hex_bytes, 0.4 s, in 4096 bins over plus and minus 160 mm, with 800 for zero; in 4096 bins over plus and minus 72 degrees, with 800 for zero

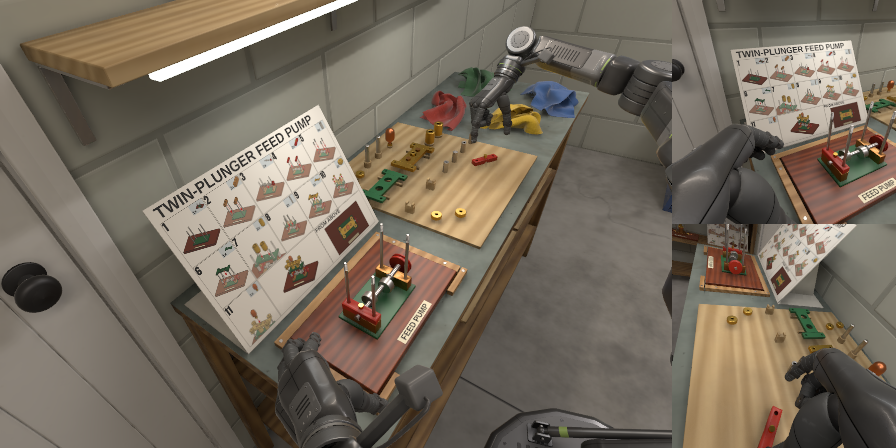R 361 512 908, 9 95 -30, -95 -1 -31, 56, tips 15 -2 124, 15 95 126, 7 43 75, -10 41 66, -22 39 60. L -26 457 243, 29 79 54, 73 18 -66, 96, tips 15 12 123, 21 -106 124, 4 -106 125, -13 -107 122, -28 -104 102. Base. Camera 610, -5 65 75, 100 8 0

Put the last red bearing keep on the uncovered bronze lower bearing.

72C78496A7FF8047F4692800800800800800800800800800800800800800800800800800800800800800000800800800800800800800800800800800800800800800800800800
